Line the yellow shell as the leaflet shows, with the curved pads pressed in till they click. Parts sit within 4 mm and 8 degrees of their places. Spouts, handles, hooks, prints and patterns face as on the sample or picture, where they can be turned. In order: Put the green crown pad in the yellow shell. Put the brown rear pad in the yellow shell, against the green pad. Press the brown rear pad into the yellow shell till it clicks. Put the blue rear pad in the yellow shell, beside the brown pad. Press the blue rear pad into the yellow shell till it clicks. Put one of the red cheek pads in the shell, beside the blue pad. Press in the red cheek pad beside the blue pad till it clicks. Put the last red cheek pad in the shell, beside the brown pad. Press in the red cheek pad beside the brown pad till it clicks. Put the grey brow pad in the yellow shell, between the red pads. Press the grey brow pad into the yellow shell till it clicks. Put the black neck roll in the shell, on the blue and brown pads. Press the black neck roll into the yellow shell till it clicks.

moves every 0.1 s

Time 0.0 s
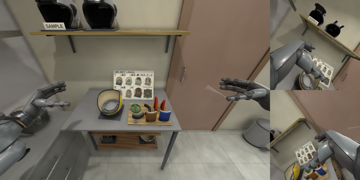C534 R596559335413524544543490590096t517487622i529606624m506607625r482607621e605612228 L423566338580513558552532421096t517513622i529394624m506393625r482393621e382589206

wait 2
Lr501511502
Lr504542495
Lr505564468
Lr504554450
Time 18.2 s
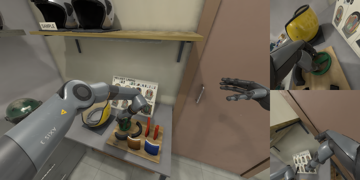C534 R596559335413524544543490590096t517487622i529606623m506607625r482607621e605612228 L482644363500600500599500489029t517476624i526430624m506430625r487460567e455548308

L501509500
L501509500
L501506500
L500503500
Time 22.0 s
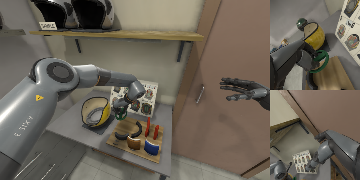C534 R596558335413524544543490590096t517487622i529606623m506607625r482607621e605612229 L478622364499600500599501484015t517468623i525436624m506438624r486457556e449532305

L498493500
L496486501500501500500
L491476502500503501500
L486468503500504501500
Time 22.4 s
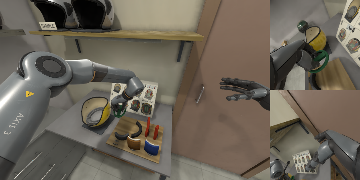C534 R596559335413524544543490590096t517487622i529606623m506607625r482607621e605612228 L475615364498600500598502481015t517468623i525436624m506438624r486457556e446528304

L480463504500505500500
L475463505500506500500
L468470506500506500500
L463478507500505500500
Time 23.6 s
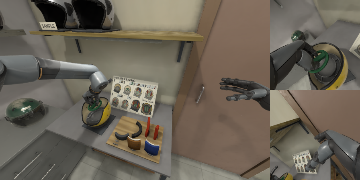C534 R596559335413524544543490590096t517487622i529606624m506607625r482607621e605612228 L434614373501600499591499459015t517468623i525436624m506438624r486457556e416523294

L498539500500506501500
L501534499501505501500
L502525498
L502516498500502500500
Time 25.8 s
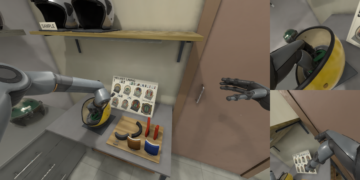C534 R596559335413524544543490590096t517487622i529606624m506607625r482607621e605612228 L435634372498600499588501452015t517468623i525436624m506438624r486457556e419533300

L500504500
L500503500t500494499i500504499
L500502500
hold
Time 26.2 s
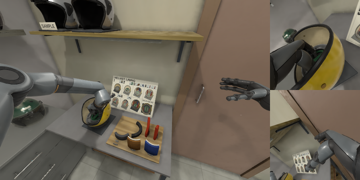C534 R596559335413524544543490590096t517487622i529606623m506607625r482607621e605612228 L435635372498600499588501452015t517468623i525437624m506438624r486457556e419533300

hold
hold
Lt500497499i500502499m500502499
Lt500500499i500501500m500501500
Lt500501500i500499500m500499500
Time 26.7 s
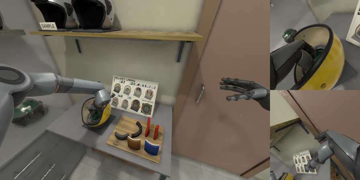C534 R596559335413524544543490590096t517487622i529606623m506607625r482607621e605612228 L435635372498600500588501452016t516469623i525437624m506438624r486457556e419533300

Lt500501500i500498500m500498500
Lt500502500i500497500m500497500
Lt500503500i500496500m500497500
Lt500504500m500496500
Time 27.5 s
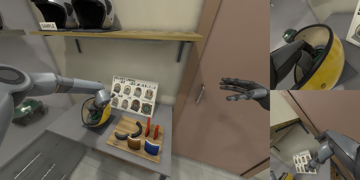C534 R596559335413524544543490590096t517487622i529606623m506607625r482607621e605612228 L435635372498600500588501452026t516474623i525432624m506432625r487458561e419533300

Lr500501505
L500498500r500501505
L500495500
L500492500
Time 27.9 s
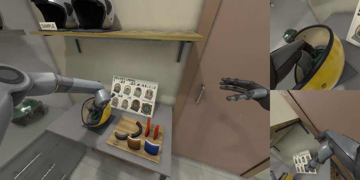C534 R596559335413524544543490590096t517487622i529606624m506607625r482607621e605612228 L435635372498600500588501452026t516474623i525432624m506432625r487460566e419533300

L500490500
L500490499
L500492499
L500495500
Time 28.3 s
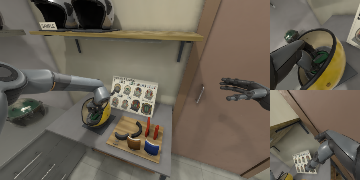C534 R596559335413524544543490590096t517487622i529606623m506607625r482607621e605612229 L435630372498600500588502452026t516474623i525432624m506432625r487460567e418531299

hold
hold
hold
L498498499t500506500i501495500m500495500
L496495497
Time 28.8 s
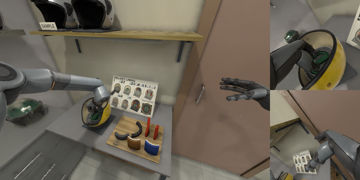C534 R596559335413524544543490590096t517487622i529606623m506607625r482607621e605612228 L435630372498600500588501452026t516474623i525432624m506432625r487460567e418530299

L494491492499498500500
L493488485499496500500m500498500
L494484477500494500500e483490487
L497481470500492499500
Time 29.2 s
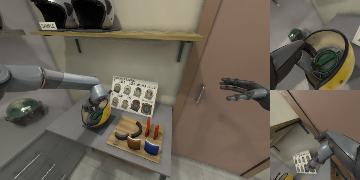C534 R596559335413524544543490590096t517487622i529606623m506607625r482607621e605612228 L432624365498600499590501457037t516480623i526427624m506426625r487460567e413526295

L503481466500489500500
L511482465499486501500
L519486468499484501500
L526490471499481501500
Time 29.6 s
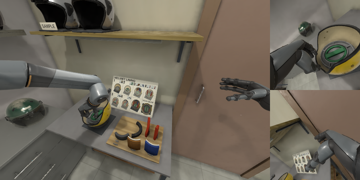C534 R596559335413524544543490590096t517487622i529606623m506607625r482607621e605612229 L436617351498600499597502475037t516480623i526427624m506426625r487460567e411521291

L533494475500478501500
L539498478500475502500
L543501481499474502500
L545503483499474502500e536510519
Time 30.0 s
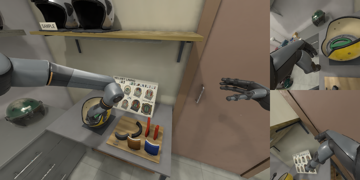C534 R596559335413524544543490590096t517487622i529606623m506607625r482607621e605612229 L451615341496600499599504511037t516480623i526427624m506426625r487460567e421523297

L546504484499474501500e538509516
L545504484499474501500
L545504484499474501500
L544505485499475501500
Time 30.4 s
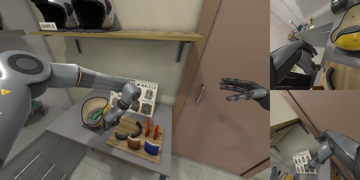C534 R596559335413524544543490590096t517487622i529606623m506607625r482607621e605612228 L471617334494600496587507549037t516480623i526427624m506426625r487460567e436528303

L542506484499476501500
L540507483499477501500
L534508484499480501500
L526508486499484500500
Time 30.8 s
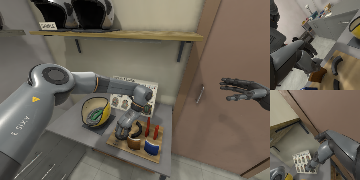C534 R596559335413524544543490590096t517487622i529606623m506607625r482607621e605612228 L488619326493599492566510575037t516480623i526427624m506426625r487460567e445536306

L516507490500489500500
L508506493500493500500
L504503496
hold
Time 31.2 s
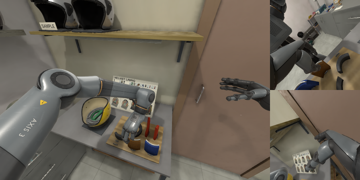C534 R596559335413524544543490590096t517487622i529606623m506607625r482607621e605612228 L493622323494599491556511582037t516480623i526427624m506426625r487460567e447539307

hold
hold
L500504499t501494500i500504500m500505500
L501508499
L501513499i500504500m500505500e506505501
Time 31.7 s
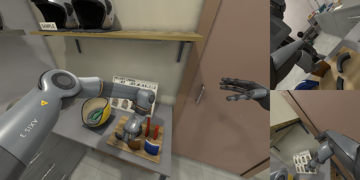C534 R596559335413524544543490590096t517487622i529606623m506607625r482607621e605612229 L494624323494599491556511582030t517476624i526430624m506430625r487460567e448540307

L501516499t500496500i500504500m500505500
L501514499t500496500i500504500m500505500
L500510499i500504500m500505500
Lt500497500i500504500m500505500
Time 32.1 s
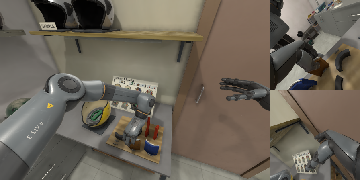C534 R596559335413524544543490590096t517487622i529606623m506607625r482607621e605612228 L494629322494599491556511582021t517472624i525434624m506435625r487460567e449543307

Lt500496500i500504500m500505500
L500500500i500504500m500505500
Lt500496500i500504500m500505500
Lt500496500i500504500m500505500
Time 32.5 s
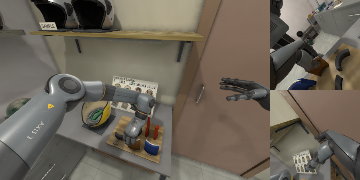C534 R596559335413524544543490590096t517487622i529606623m506607625r482607621e605612229 L494630322494599491556511582012t517468624i525439624m506441625r487460567e449543308

Lt499500500i500504500m500503500
Lt500501500m500500499
Lt500494498i500502499m500503498r500500499
Lt501486496i500503498m500505497r500500497
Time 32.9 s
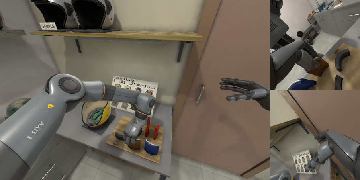C534 R596559335413524544543490590096t517487622i529606623m506607625r482607621e605612229 L494630322494599491556511582011t517469624i525441625m506442624r487460567e449543308

L500498500t502482494i500505498m500508497
L499495500t502484495r500500497
L496491500499502500500i499507498r500500497
L492488501499505500500r500500497
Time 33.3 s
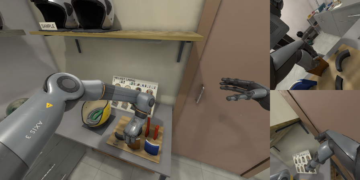C534 R596559335413524544543490590096t517487622i529606623m506607625r482607621e605612228 L493628322494599491557511581008t517466623i525441624m506443625r487460563e448542307

L485485503499510500500r500500497
L478483505498515501500
L473483506497520501500r500500497
L470483507497522501500
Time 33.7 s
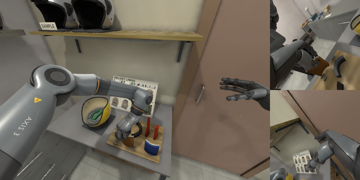C534 R596559335413524544543490590096t517487622i529606623m506607625r482607621e605612228 L484621324491599490573513567007t517466623i525441624m506443625r487460560e444535306

L471484508498522502500
L473487508498520502500r500499498
L479490507498515502500
L486492505499511501500
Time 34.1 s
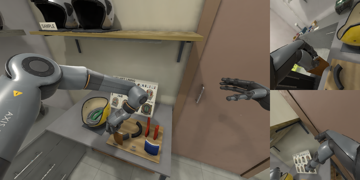C534 R596559335413524544543490590096t517487622i529606623m506607625r482607621e605612229 L473615328487599490589517542007t517466623i525441624m506443625r487459557e440528304

L493496502t501488497i500504499m500507497r500498499
Lt501491497i500503499m500506497
L500500500500500501500
hold
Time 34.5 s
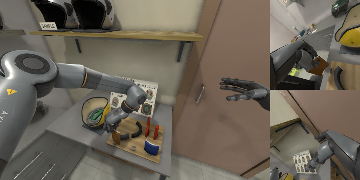C534 R596559335413524544543490590096t517487622i529606623m506607625r482607621e605612229 L471614328485598490591517538008t517466623i525441624m506443624r486457556e439527303

L499499500t500490497m500505498
L496498501500503500500
L491495503499507500500e498491496
L484491507499513501500
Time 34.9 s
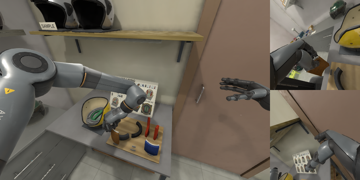C534 R596559335413524544543490590096t517487622i529606623m506607625r482607621e605612228 L469613329485598490593518533008t517466623i525441624m506443625r486457556e438525302

L477488510499519501500
L471486512499524502500i500504499m500506497
L467484514498527502500t501488496i500505498m500507497
L467484515498527502500t501486496
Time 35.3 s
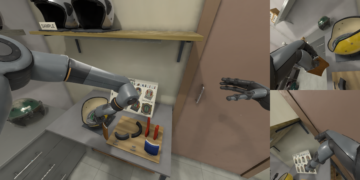C534 R596558335413524544543490590096t517487622i529606623m506607625r482607621e605612229 L457607335480598494598520499008t517466623i525441624m506443625r486457556e430517297

L468484516499527503500i500506498m500508497
L470486518500528503500
L473488519500528503500m500508496
L477492521501527502500e477489480
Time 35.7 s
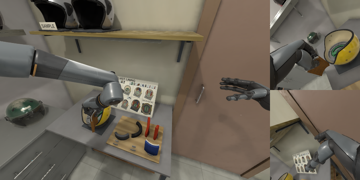C534 R596558335413524544543490590096t517487622i529606623m506607625r482607621e605612229 L444601343475597502588523459007t517466623i525442624m506443625r486457556e419510288

L481495524502527501500e478492481
L486499527502528500500e475501484
L489502530502528500500e470511486
L492505531502527499500e472514488
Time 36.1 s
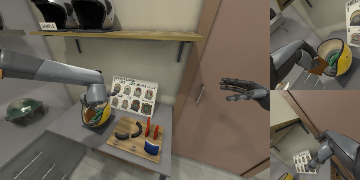C534 R596559335413524544543490590096t517487622i529606623m506607625r482607621e605612229 L437600355478597514564525427007t517466623i525442624m506443625r486457556e408511281

L493506533502527498500e477512490
L495506534502527497500
L496507534502527497500e481516494
L496509533502527497500e482521497
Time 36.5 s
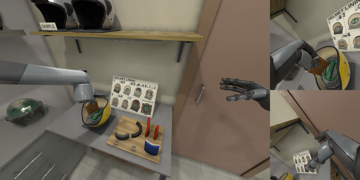C534 R596559335413524544543490590096t517487622i529606624m506607625r482607621e605612229 L436603370489597522530525408007t517466623i525442624m506443625r486457556e399517278

L496510533501526497500
L496510529501522497500
L498509524501518497500e498514507
L500507516501512497500e497513505
